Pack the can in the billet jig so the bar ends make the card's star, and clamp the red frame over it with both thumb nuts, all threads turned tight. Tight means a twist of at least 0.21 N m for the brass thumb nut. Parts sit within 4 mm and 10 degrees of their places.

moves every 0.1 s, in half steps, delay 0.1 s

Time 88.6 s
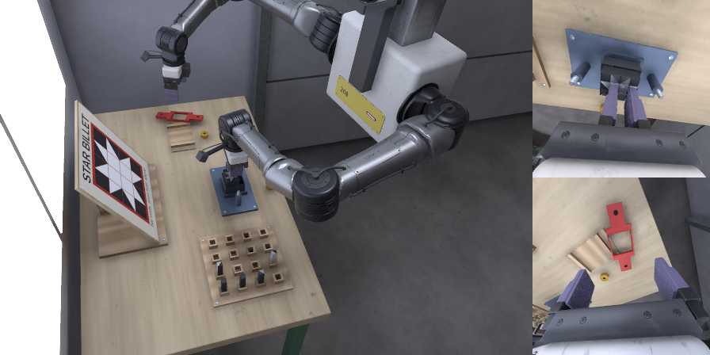C547 R445723548500600500512500599094e491657612 L496736471501600499473501596023e543678405

L500498500
L501480493498496499500
L504462480500490500500
L514468441500468500500
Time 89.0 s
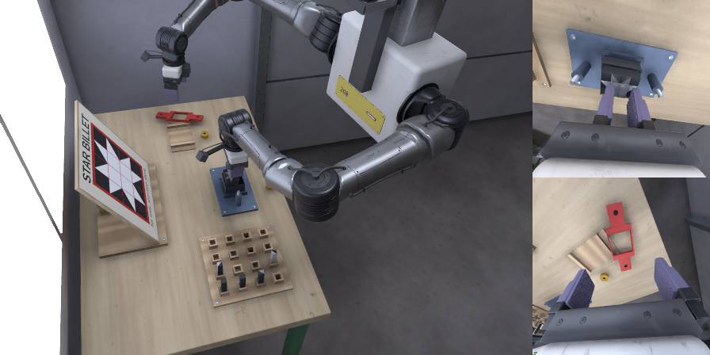C547 R445723548500600500512500599094e491657612 L497734470501600498471502596023e544676403

L524486399500446500500e554488423
L533498374500432500500e570490410
L534500370500430500500
L531502373500430500500
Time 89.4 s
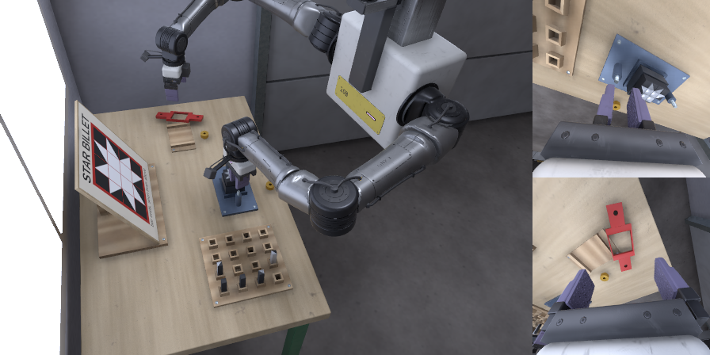C547 R445723548500600500512500599094e491657612 L502730449501600499437501578023e557674386

L531500373500430500500
L531500373500430500500
L532500372500430500500e588494442
L532500372499430502500e587492449
